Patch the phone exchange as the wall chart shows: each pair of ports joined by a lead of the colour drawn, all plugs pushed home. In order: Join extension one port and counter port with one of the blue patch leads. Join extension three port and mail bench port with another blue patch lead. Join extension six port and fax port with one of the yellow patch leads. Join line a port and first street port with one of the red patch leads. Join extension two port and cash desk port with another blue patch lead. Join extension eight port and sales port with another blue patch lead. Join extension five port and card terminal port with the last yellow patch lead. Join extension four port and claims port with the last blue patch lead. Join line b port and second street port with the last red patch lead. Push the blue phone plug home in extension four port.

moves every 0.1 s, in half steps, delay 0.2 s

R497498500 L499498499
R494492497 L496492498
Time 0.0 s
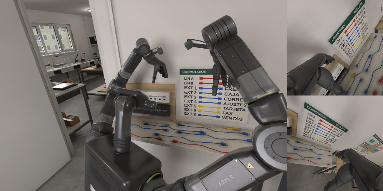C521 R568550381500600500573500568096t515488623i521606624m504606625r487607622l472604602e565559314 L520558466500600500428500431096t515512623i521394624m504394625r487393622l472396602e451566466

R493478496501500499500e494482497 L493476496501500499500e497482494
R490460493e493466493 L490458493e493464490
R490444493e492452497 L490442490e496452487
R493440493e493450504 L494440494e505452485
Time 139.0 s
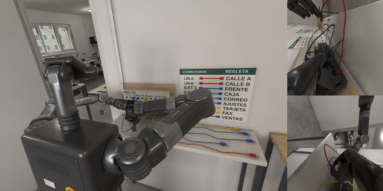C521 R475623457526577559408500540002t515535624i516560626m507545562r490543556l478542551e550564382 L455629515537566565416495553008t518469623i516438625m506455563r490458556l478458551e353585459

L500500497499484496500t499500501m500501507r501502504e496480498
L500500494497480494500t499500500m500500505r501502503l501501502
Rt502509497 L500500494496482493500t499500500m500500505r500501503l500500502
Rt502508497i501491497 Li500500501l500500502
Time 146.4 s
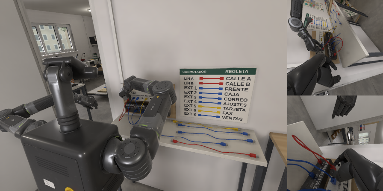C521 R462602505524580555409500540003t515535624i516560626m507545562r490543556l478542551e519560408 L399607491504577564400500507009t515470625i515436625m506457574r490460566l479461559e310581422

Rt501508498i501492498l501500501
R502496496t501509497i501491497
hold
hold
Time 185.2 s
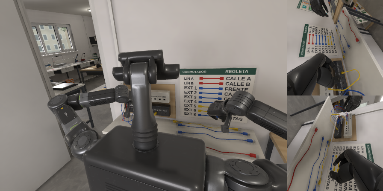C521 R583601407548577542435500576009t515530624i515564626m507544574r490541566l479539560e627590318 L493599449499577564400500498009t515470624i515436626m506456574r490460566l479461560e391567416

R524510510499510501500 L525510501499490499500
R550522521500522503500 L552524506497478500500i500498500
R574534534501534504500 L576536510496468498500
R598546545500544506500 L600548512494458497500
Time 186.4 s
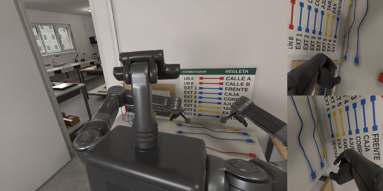C521 R630624427557582500502499600013t515527624i515567625m507544574r490541566l479539560e624599328 L538624455463582543425501434013t515473624i515433625m506456574r490460566l479461560e457568434

R519542532501538501500 L538544569497464497500
R509538527500534500500 L527538569499470499500
R505532523500528500500 L523532559500474497500
R502522517500520500500 L516524543501480499500
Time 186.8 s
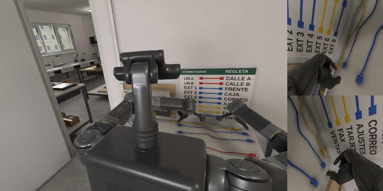C521 R637634434552584484529500596013t515527624i515567625m507544574r490541566l479539560e619603340 L549634467454584530446500416013t515473624i515433625m506456574r490460566l479461560e477577429

R501514510500512500500 L508514528501488499500e539530480
R500504503500506500500 L500506514500496500500e516520490
L497500506
L497498500
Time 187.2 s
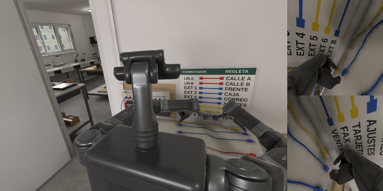C521 R638639437549584477541501591013t515527624i515567625m507544574r490541566l479539560e614605347 L552638475451584524457500410013t515473624i515433625m506456574r490460566l479461560e488584424

hold
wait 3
R494496500 L494498500
hold
hold
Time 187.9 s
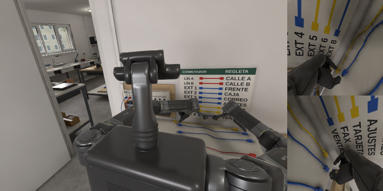C521 R638639437549584477542500591013t515527624i515567625m507544574r490541566l479539560e614606348 L552639475451584524457500410013t515473624i515433625m506456574r490460566l479461560e488585423

R499496499 L496496498
R499496499
hold
R499500499 L499502499
R497510497 L499512496501498499500
R497524497 L500524494e507530493
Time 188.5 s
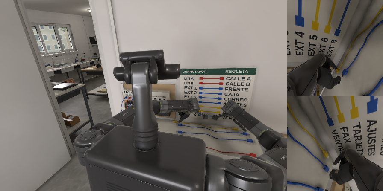C521 R638639437549584477542500591013t515527624i515567625m507544574r490541566l479539560e614606348 L552639475451584524457500410013t515473624i515433625m506456574r490460566l479461560e488585424

R499536496501498499500 L500536494500498500500e510544490
R499536499 L500538497500498500500e509542489
R499530499 L497530497e506534492
R497514500 L497514500
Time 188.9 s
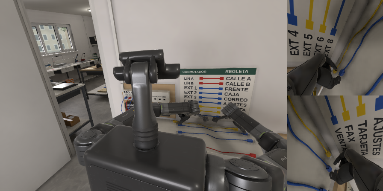C521 R638642437549584477542500591013t515527624i515567625m507544574r490541566l479539560e614607347 L552642475451584523457500410013t515473624i515433625m506456574r490460566l479461560e489590423

L496506498
R497504497t501501500i500501500
Rt502505499i501496499m500500499r500500499l500500499
Rt502509498i501492498m500500497r500500497l500500497
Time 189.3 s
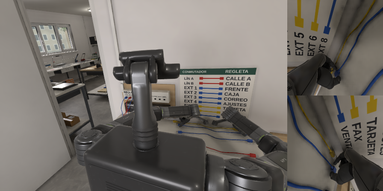C521 R638648437550584478541499591013t514528624i515567625m507544574r490541566l479539560e613609347 L552647474451584523458501409013t515473624i515433626m506456574r490460566l479461560e489594422

Rt502516496i502485496l501500497 Lt500498501i500503500
Rt504526491i504475491m500500497r500500497 Lt500496501i500506500
Rt506534483i507468483m500500497r500500497l501500498 Lt501495500i501506500
Rt505532483m500500497l500500498 Lt501493500i501507500
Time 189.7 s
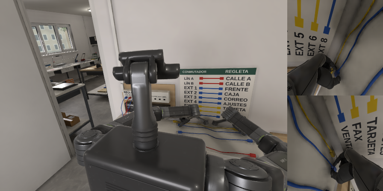C521 R638648437550584478541499591003t514535622i516561623m507544572r490540564l479539558e613609347 L553647474451584523458501409013t514472624i515433626m506456574r490460566l479461560e489594422

Rt506533482i507467482m500500497r500500497l500500498 Lt502492498i502510498l500500499
R497500497i507466482m500500497r500500497l500500498 L496502498t503477491i505525490m500500497r500499498l500500498
R499498499m500500497l500501498 L496500498t505465483i508537481r500500497l500500497
R497490500m500500497r500501497l500501498 L499492496t503472488i505530486m500500497r500500497l501500497
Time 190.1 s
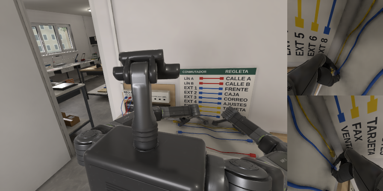C521 R638648437550584478541499591000t515538622i516560623m507544569r490540561l479539556e613609347 L553647475451584524458501409006t515467625i515436626m506456574r490460566l479461560e489594422

R496476498 L500480494t504474489m500500497r500500497
R492452497t505530485i506468483m500501497l500501498 L500454494t505476490i504525489m500500497r500500497l501499497
R487434493t504523490i505475489r500501498l500501498e510470502 L496436490t505483494i503516494m500500497r500500497
R479422490500496500500t503515494i503482493m500501497 L489424483500504500500t504491497i502509497m500500497r500500497l500500498
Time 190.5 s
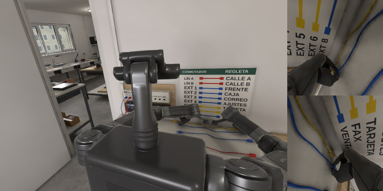C521 R638646437550584478541500591000t515538622i516560624m507544565r490541558l479540553e613609347 L553646474451584523458500409000t513464624i516441625m506456571r490460562l479461556e489593422

R469422482500490500500t502512496i502486495l500501498 L479422478500510500500t503492498i501508498m500500497r500499497l500500498
R445430477500478497500m499500500r499501499l500501499 L462430472501522501500t502492498i500508498m500500497l500500498
R419444473500466497500t502515495i503484494 L444444465503534503500t501490497i501510497m500500497r500499498l500499498e407468544
R395460468500454494500t503520492i504480492 L423462457503544503500t501488496i501511496m500500497e379474546
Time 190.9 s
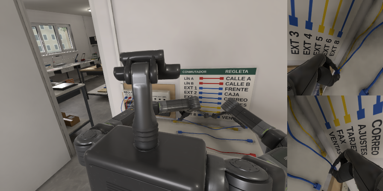C521 R635632435551584480538499592001t515536623i516560624m507545562r490542556l478542551e616603346 L551632472451584525455501411002t516465624i516440626m507456567r490460559l479460554e485587426

R382472466500446494500t504526488i505475488r500501500 L413472453503552503500m500499498r499499499l500499499e366482539
R374480466500442494500t505529485i505471485 L408480452504558504500t502487496i502512496r499499499l500499499e356488529
R368478466500438494500t506533483i505468482 L406480451504560504500t502485495i503515495e350490516
R367480464500438494500t507534482i507467481 L404482451504560504500t502484494i503516494r500499499e349492500
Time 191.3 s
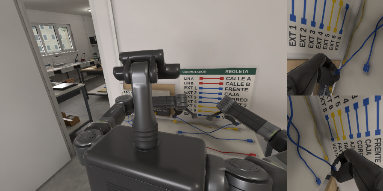C521 R616624429557582496509498600001t514536623i518559624m506545562r490543555l478542550e620601339 L538623464460582540431502427002t515465624i516440626m507456563r490459557l479459552e462581435

R368478466500438494500t506534482 L404478451506560503500e345492485
R371480466500438494500 L404482451504560504500r500499499e339496471
R372482470500438494500 L403484457504560504500i502517494e341496452
R374484484502444496500 L406486468503556503500t502483494i502517493
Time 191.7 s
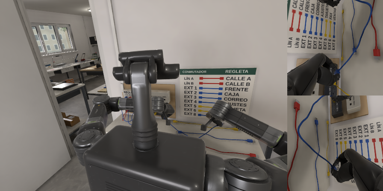C521 R589619424557579522467498594000t514537623i516559624m506545562r490543555l478542550e621601335 L520619455479579558407503462002t516464624i516440626m507455563r490458556l478459551e431579435

R380488504500450497500 L410490481503548503500i503518493
R386496531499460499500t506531483i506469483 L418502498501538501500
R393500550500468500500t505524489i505476489m500501499 L425510514500532500500t502482493
R397504562500474500500t504516494i503483493r500501499e445502588 L426514524497528500500
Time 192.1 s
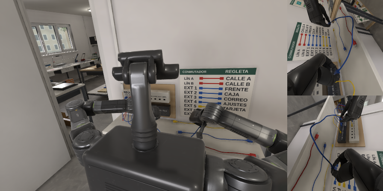C521 R564616421547577543433499574000t514537623i516559624m506545562r490543555l478542550e619601341 L502616449500577564400500500002t516464624i516441625m507455563r490457556l478459551e400579424

R399504568501476501500 L426512529499524501500t502484494i502516494
R399506571501476501500t504521491i504479490 L426512529500524500500t501489497i500511496m500500499
R401506570501476501500t504526488i504475488m500499501r500500501 L427514528500524500500t501492498i500508497
R408506571501476501500t505530485i506472485 L431512527500522500500t501491497i501509497
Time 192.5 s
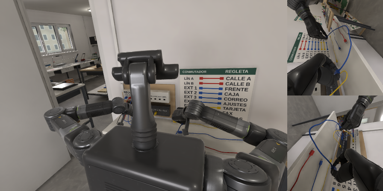C521 R542617434538577552419500559002t515536623i516560624m506546561r490544555l478542550e608601359 L487619453513577562402500520001t516464624i517441626m507455563r490457556l478459551e383581409

R419508572501478501500t506533483i506469483 L439508523501520499500t501491498i501508498
R443514574499484501500t506534482i505467481 L453508517500516500500t501491497
R468518574499488501500t506534481 L467506512501512501500i501510497
R498524576498494504500 L484502507i502509497
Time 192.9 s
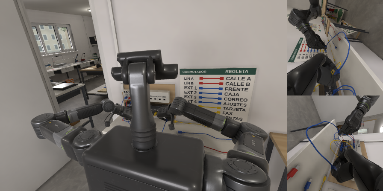C521 R522619449529577557411500545000t514537623i516559624m506545562r490544556l478542550e594602372 L473622458523577560406501535002t516465624i516440626m507455562r490457556l478459551e375582399

R519526578498498504500 Lt501493498m500500501
R529528574497500503500
R528524567497500503500 L502496496t501491497i501509497
R523518553 Li501510497
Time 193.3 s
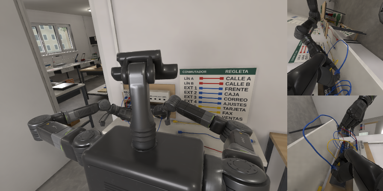C521 R519624465525579556409500541000t514537622i517559624m506545562r490544556l478542550e585602378 L469623460526577559408500540002t516465624i516440626m507455562r490457556l478459551e374583397

R516512540 Lt501490497
R509506521t507531484i506469483
Rt505524489i504475488r500500499
R503498500t505517494i503482493m500501499
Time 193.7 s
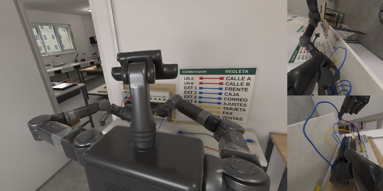C521 R523629477524580555409500540000t514537622i517559624m506545562r490544556l478542550e580602381 L469623460526577559408500540002t516465624i516440626m507455563r490457556l478459551e374583397

Rt503513496i502487495
hold
Rm500500501
Rt503517494i502484494
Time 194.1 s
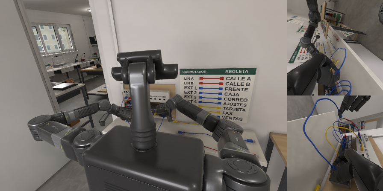C521 R524629478524580555409500541002t515536623i517560624m506545562r490544555l478542550e579602381 L469623460526577559408500540002t516465624i516440626m507455563r490457556l478459551e374583397

hold
hold
R504498496 L504498496
hold
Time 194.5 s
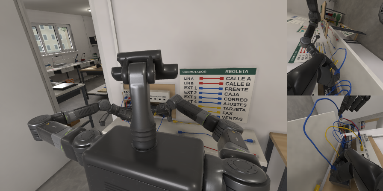C521 R524629478524580555409500541002t516536623i516559624m506545562r490544555l478542550e579602381 L469623460526577559408500540002t516465624i516440626m507455563r490457556l478459551e374583397

R504498496 L504498496
hold
hold
Rt501517494
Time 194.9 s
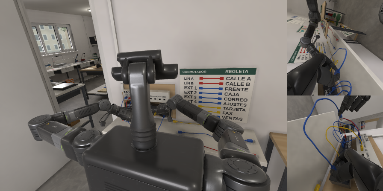C521 R524629478524580555409500540002t516536623i516560624m506545562r490544555l478542550e580602381 L469623460526577559408500540002t516465624i516440626m507455563r490457556l478459551e374583398

Rt501516495i503485495
R500498503500498500500
R500500508t501514495i502486495
R500500511499498501500
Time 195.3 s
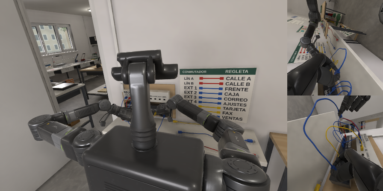C521 R524629478524580555409500540002t515536624i516560624m506545562r490544555l478542550e580602381 L469623460526577559408500540002t516465624i516440626m507455563r490457556l478459551e374583398

R500500511t501513495 Lt500491498
R500498511501498501500
R503498511
R503498509
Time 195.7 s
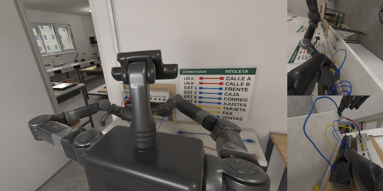C521 R524630480523580555408499539002t515536624i516560624m506546562r490544555l478542550e578602382 L469623460526577559408500540002t516465624i516440626m507455563r490457556l478459551e374583398

R504498507501498499500 Lt500492497i501509497
R507496507506494497500t501516494i503485494r500500501l500499501 Lt500493498i501508498
R511496506506492497500t501519493i504481493 Lr500500501
R514496506506492497500t500522491i504478491 Lm500500501l500500501
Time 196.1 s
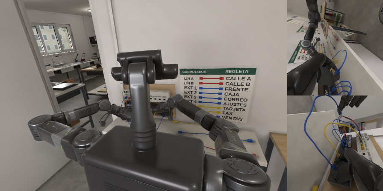C521 R524630482522580556407499538002t516536623i516560624m506546562r490544555l478542550e576601383 L469623460526577559408500540002t515465624i516440626m507455563r490457556l478459551e374583398

R513498505504494499500t500525489i504474488
Rt500528487i503472486 Lt500494498i501507498
R508500503t501530485i504470484 Lm500500501r500500501
Li501506498l501500501
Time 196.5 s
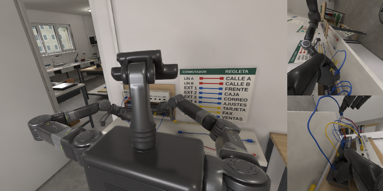C521 R525629483520578560406499533001t518536623i518560625m506546562r490544556l478541551e577602382 L469623460526577559408500540002t515465624i516440626m507455564r490457557l478459552e374583398

Rt501529486 Lm500501502
Li501507498
R508500503504500499500 Lt500493498i501508498m500500501
R510500507509500497500 Lt500492497i501509497m500499499
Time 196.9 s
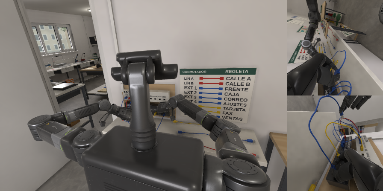C521 R525629483520578560406499533001t517537623i516560624m506546562r490544556l478541551e577602382 L469623460526577559408500540002t515465624i516440626m507456565r490457558l478459552e374583398

R512502510511502495500 Lm500499498r500500499l500500499
R515502513511502495500e504498499 Lt501492498
R519502517510502496500 Lt501491497
R519502517 L503498500t501489497i502511497r500499499
